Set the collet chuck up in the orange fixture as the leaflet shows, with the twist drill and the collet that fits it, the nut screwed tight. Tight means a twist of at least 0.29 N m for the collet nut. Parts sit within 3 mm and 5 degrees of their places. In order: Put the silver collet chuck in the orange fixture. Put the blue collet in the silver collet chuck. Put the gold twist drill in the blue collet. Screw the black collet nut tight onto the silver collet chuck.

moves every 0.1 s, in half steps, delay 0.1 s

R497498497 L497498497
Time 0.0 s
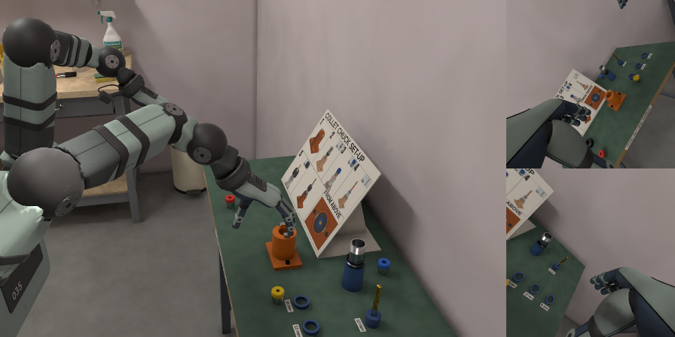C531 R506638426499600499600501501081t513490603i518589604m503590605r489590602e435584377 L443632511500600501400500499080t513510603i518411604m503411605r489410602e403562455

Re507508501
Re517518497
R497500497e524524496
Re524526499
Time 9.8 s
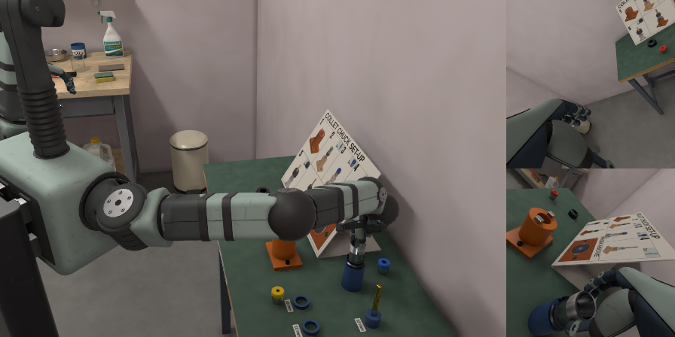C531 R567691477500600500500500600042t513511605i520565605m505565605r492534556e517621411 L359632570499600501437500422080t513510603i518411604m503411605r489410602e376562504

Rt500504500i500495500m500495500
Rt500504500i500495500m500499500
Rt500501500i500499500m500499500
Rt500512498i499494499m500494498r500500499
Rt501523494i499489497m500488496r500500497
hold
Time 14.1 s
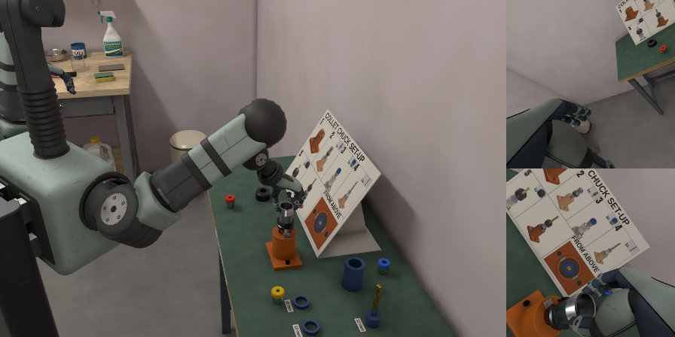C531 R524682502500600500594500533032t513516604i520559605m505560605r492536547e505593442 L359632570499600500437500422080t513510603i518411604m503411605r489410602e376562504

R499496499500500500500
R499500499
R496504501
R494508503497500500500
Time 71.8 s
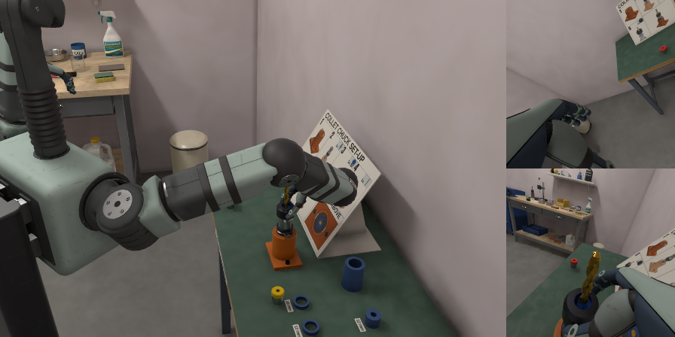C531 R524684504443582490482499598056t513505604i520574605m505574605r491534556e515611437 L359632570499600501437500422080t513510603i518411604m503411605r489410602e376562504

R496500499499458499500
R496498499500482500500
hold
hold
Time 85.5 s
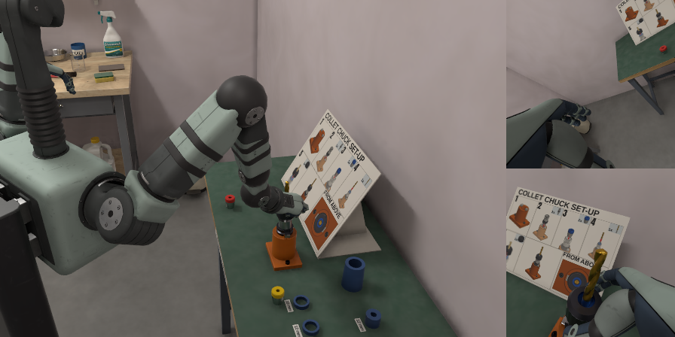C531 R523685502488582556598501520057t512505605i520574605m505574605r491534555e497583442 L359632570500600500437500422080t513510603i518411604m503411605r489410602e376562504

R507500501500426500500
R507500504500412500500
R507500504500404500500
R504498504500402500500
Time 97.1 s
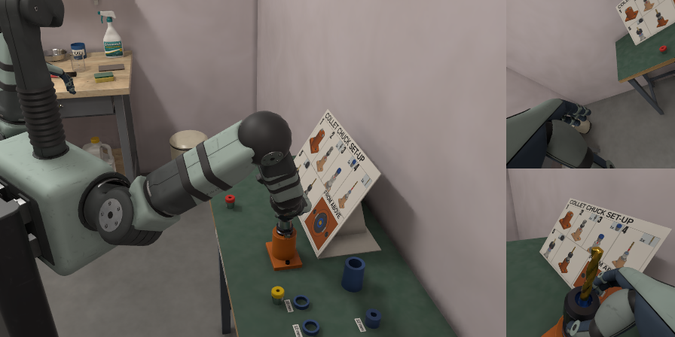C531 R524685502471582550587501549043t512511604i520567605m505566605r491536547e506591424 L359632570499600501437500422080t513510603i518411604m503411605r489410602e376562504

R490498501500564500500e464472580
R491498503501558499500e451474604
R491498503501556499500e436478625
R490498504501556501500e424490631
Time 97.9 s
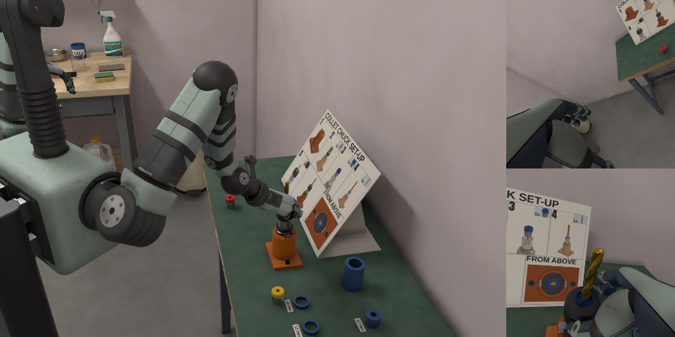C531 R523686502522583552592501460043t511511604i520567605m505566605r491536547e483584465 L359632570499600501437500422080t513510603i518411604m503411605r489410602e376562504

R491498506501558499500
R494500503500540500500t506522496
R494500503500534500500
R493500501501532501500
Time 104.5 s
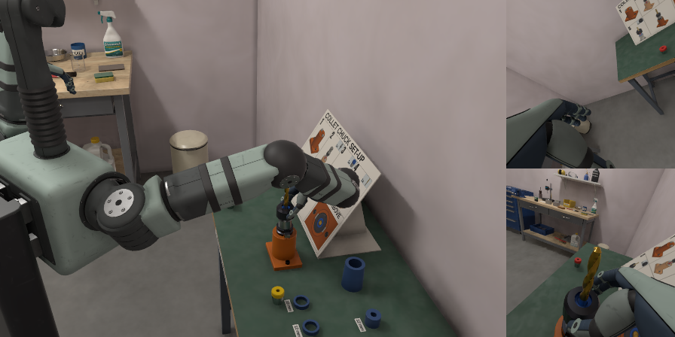C531 R524685503443582495491500600042t512511605i521566605m505565605r491534550e515611438 L359632570499600501437500422080t513510603i518411604m503411605r489410602e376562504

R496500493500560500500e483450460
R496500496500552500500r500501498
R494500497500542500500
R494500497500538500500
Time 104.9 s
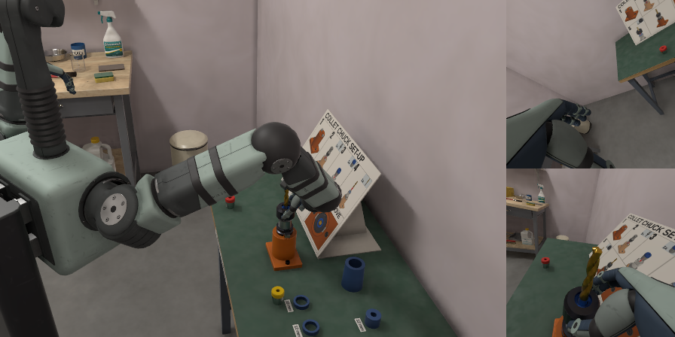C531 R524685503447582522539500592042t512511605i521566605m505565605r491535548e510598429 L359632570499600501437500422080t513510603i518411604m503411605r489410602e376562504

R496500499500536500500
R494500500500536500500
R493500499500538500500
R493500499500538500500
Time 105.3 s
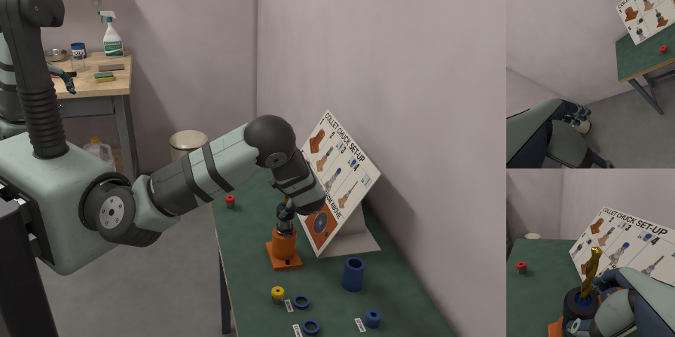C531 R524685502453582534560501580042t512511605i521566605m505565605r491535547e508594427 L359632570499600501437500422080t513510603i518411604m503411605r489410602e376562504

R494500500500536500500
R494500500501536499500
R493500501501538499500
R493500501500538500500
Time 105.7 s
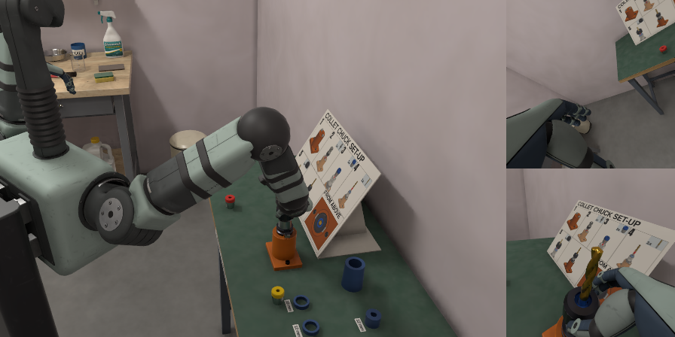C531 R524685502467582547582500558042t513511605i521566605m505565605r491535547e505590427 L359632570499600501437500422080t513510603i518411604m503411605r489410602e376562504

R493500501500536500500
R493500501500536500500
R494500503500536500500
R493500504500538500500
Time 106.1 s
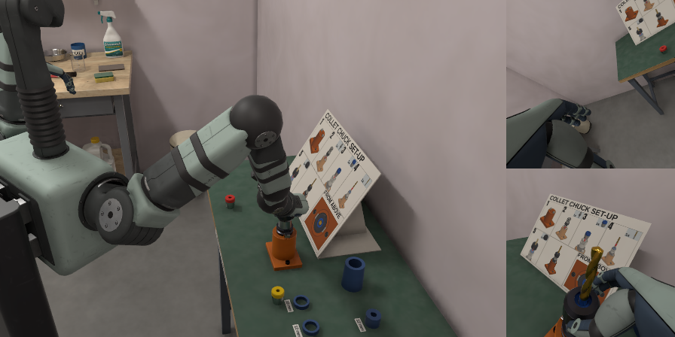C531 R524685502481582554594501533042t512511605i521566605m505565605r491535547e501586434 L359632570499600501437500422080t513510603i518411604m503411605r489410602e376562504

R493500504500538500500
R493500504500538500500
R493500504501538499500
R493500504503538500500
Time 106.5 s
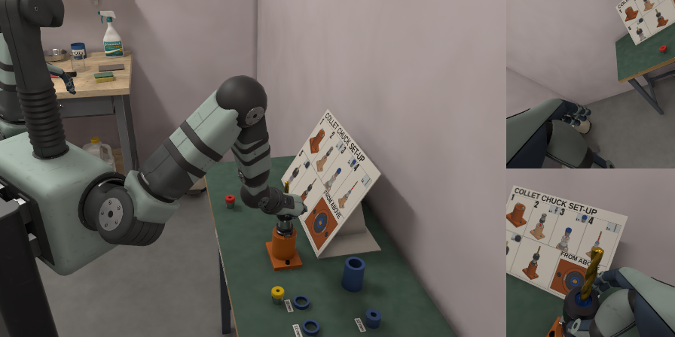C531 R523686501494582556600501509042t512511604i521566605m505565605r491535547e495582445 L359632570499600501437500422080t513510603i518411604m503411605r489410602e376562504

R494498506503536500500
R494498506500526500500
R494500506500518500500t508542484r500501500
R496500504501514499500
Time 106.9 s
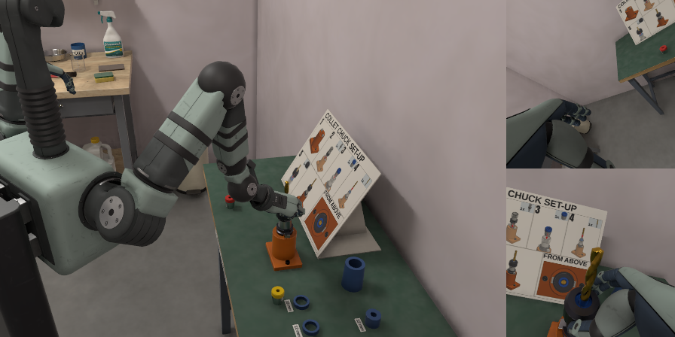C531 R523685502508582556599501486042t511511604i521566605m505566605r491535547e486582459 L359632570499600500437500422080t513510603i518411604m503411605r489410602e376562504

R497500503501514499500
R496500504500514500500
R496500504500514500500
R496500504501514501500
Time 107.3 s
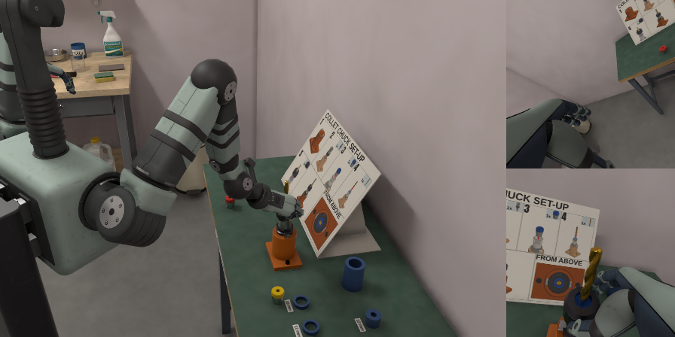C531 R523686502513582555597500476042t511511604i521566605m505566605r491536547e482582464 L359632570499600501437500422080t513510603i518411604m503411605r489410602e376562504

R496500504501514501500
R499498499500498500500
hold
Rt509542483i496477494
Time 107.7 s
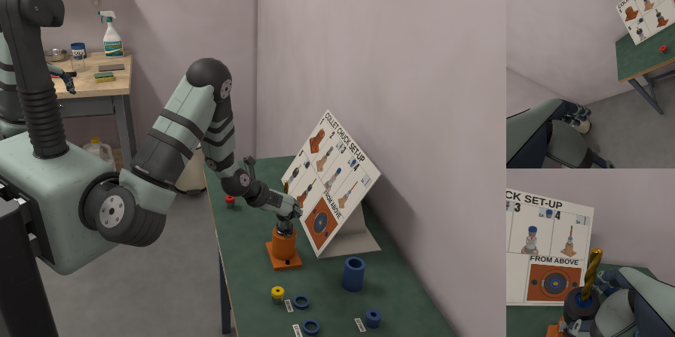C531 R523685501516582554596501472042t511512604i521566605m505566605r491536547e481582465 L359632570500600500437500422080t513510603i518411604m503411605r489410602e376562504

hold
hold
R499498501501506499500
R499498501503510497500
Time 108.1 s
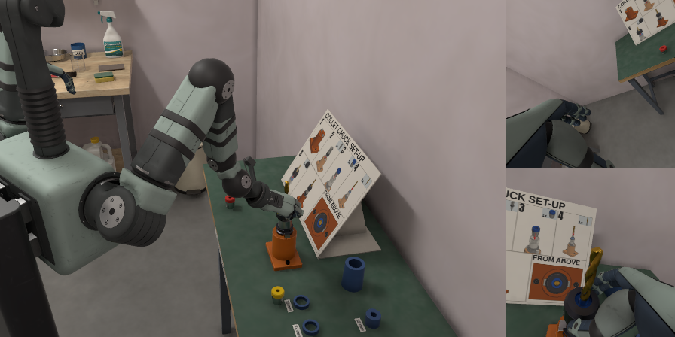C531 R523686501515582555596500473042t512512604i520566605m505566605r491536547e481582465 L359632570499600500437500422080t513510603i518411604m503411605r489410602e376562504

R499498501501512499500
R499498501501512499500
hold
R499498501500506500500
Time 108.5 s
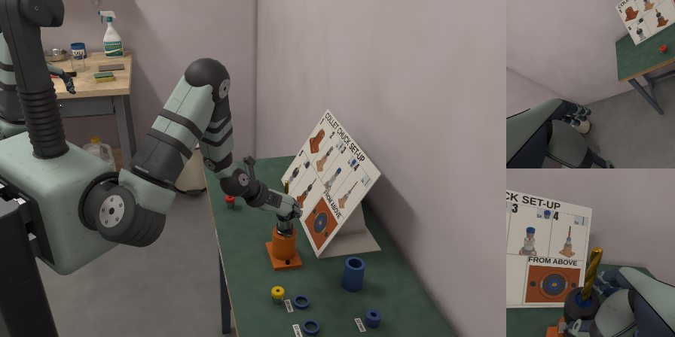C531 R523686502519582554594500467042t511512604i520566605m505566605r491536547e479583468 L359632570500600501437500422080t513510603i518411604m503411605r489410602e376562504

R499498501500504500500
Rt510542484
hold
R499498501500508500500
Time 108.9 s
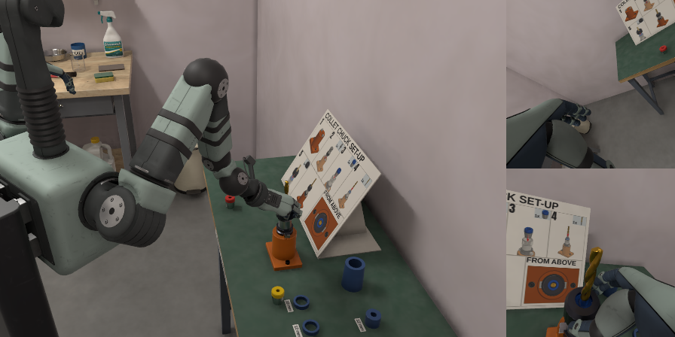C531 R523686502520582554594499466042t511512604i520566605m505566605r491536547e478584469 L359632570499600501437500422080t513510603i518411604m503411605r489410602e376562504

R499498501501514499500
R499498501501516499500
R499498501500516500500
R499498501501516501500
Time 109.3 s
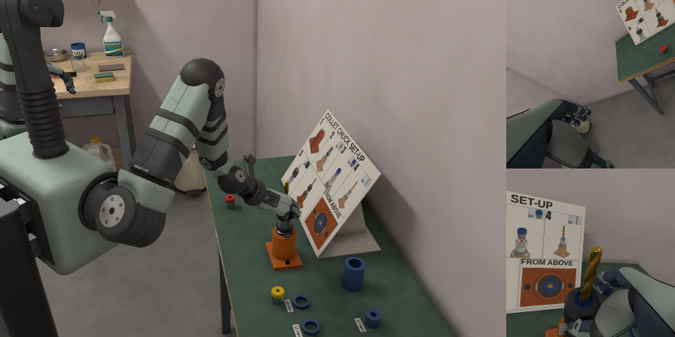C531 R523686502524582552591499459042t511512604i520566605m505566606r491536547e476584471 L358632570500600501437500422080t513510603i518411604m503411605r489410602e376562504

R497500500503516500500
Rt512542484
hold
hold
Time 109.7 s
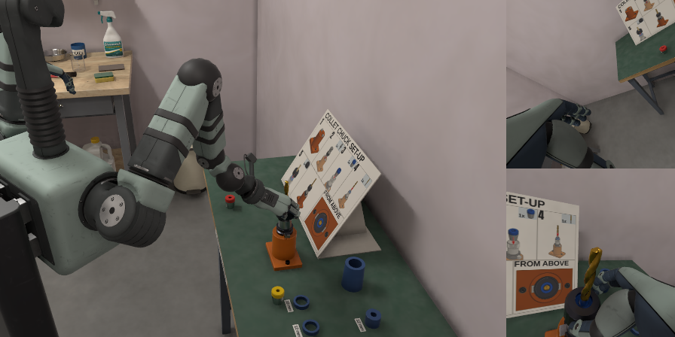C531 R523685502527582551588500453042t510512604i520566605m505566606r491536547e475585473 L359632570500600501437500422080t513510603i518411604m503411605r489410602e376562504

R499498499500500500500t507523495i499488498m500488497
R499498499501496499500t499500500i500499500m500499500
R499498499501494499500t500499500i500501500m500501500
R499498499500496500500
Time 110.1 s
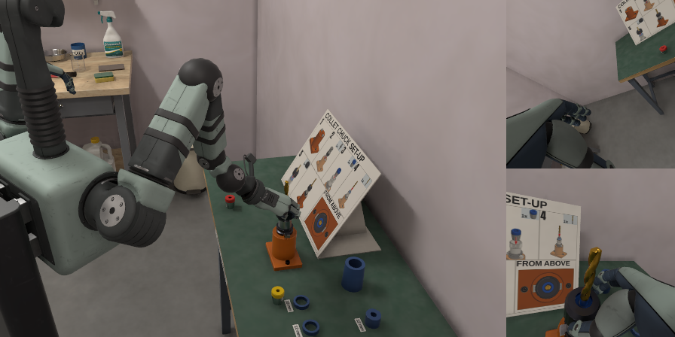C531 R523685502526581552590500456045t510510604i520567605m505567606r491536547e475585472 L359632570499600500437500422080t513510603i518411604m503411605r489410602e376562504

R499498499500496500500t501500500i500501500
R497494497500496500500t500499500m500501500
R493480487t501496500i500504500m500504500
R487460476t501493500i499508500m500507499r500499504
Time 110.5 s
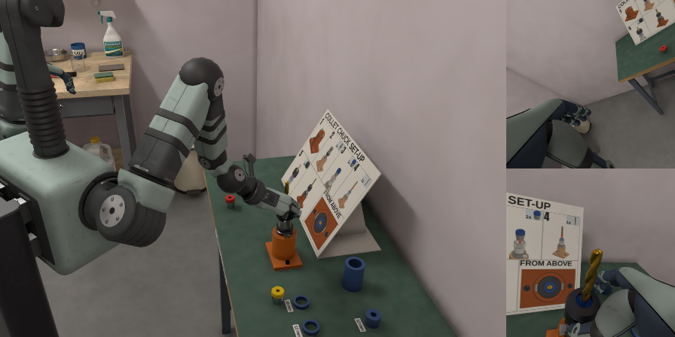C531 R522684501524581553591500458049t510508604i520570605m505570606r491536547e475583470 L359632570499600500437500422080t513510603i518411604m503411605r489410602e376562504

R480440463t502492500i499512499m500510499r500498505
R475432455t502492500i500511499m500510499r500498506
R476440456t502493500i500508500m500508500
R482456465i500503500m500504500r500499503
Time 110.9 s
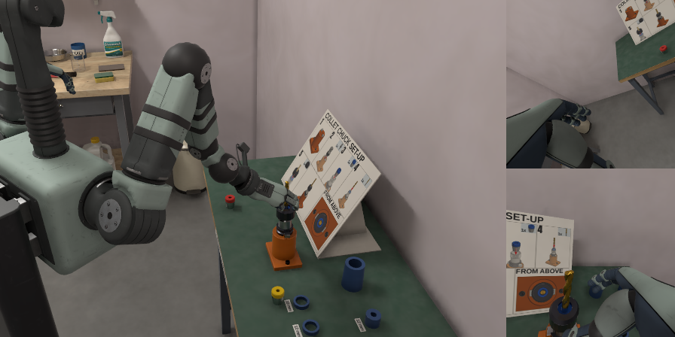C531 R518671493525581553591500458071t512499604i520584605m505582605r491534553e469571458 L358632570500600500437500422080t513510603i518411604m503411605r489410602e376562504

R492476480m500501500
Ri500498500m500499500
R501500499i500498500r500500501
hold
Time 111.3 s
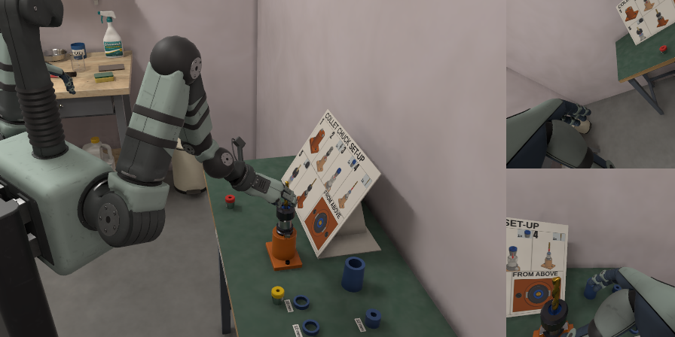C531 R517668491524581553591500458073t513497604i520583605m505582605r491533555e467569454 L359632570500600500437500422080t513510603i518411604m503411605r489410602e376562504

hold
hold
R500498494
R501498493
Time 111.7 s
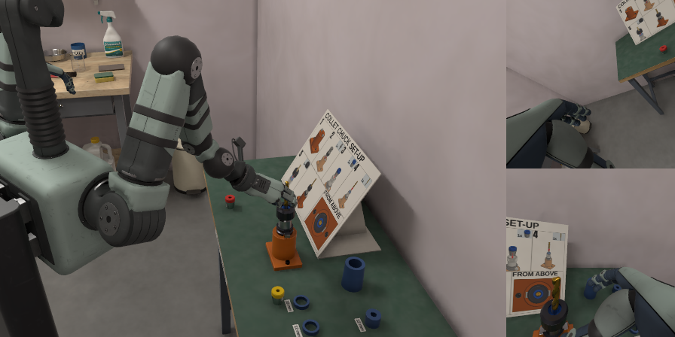C531 R517668491525581553591500458073t513497604i519582605m505582605r491534555e467569454 L358632570500600500437500422080t513510603i518411604m503411605r489410602e376562504

hold
hold
hold
hold
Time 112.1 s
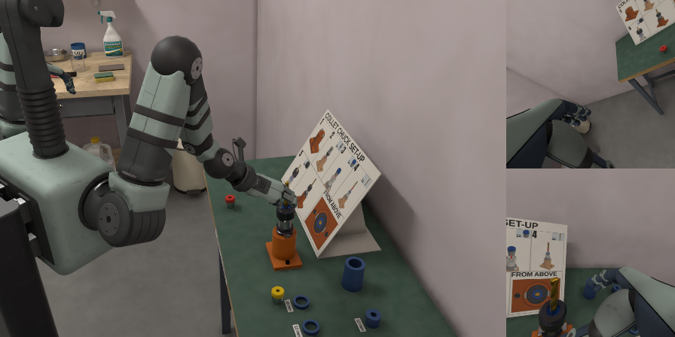C531 R517668490524581553591500458073t513497604i519582605m505582605r491534555e468569453 L359632570500600500437500422080t513510603i518411604m503411605r489410602e376562504

hold
hold
hold
hold
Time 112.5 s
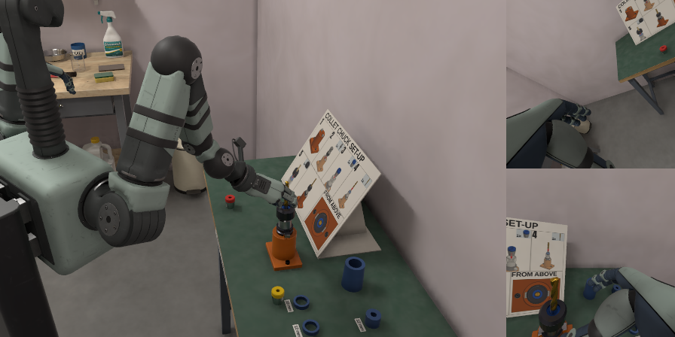C531 R517668490525581553591500458073t513497604i519582605m505582605r491534555e468569453 L358632570500600500437500422080t513510603i518411604m503411605r489410602e376562504

hold
